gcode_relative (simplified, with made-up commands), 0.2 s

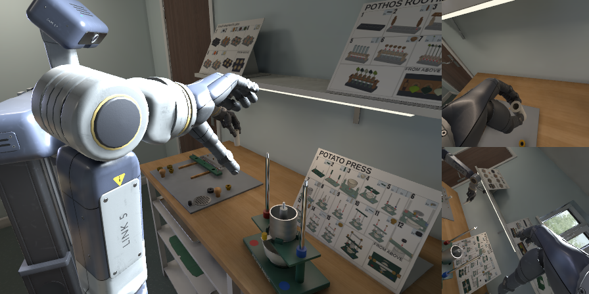R 321 -359 539, 67 23 -71, 36 73 58, 96, tips 15 -12 123, 21 106 124, 4 106 125, -13 107 122, -28 104 102. L 563 352 286, 32 -25 -92, -62 -78 -1, 18, tips 15 -30 124, 24 -62 125, 7 -63 126, -10 -43 56, -22 -41 51. Base. Camera 192 -739 675, 25 90 -37, 96 -28 -6

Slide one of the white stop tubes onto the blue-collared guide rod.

T1 G91 G1 X0.1 Y-0.4 Z-0.1
T2 G91 G1 X2.7 Y-46.7 Z10.9 A0.2 B-0.2 C-2.1 S3.2
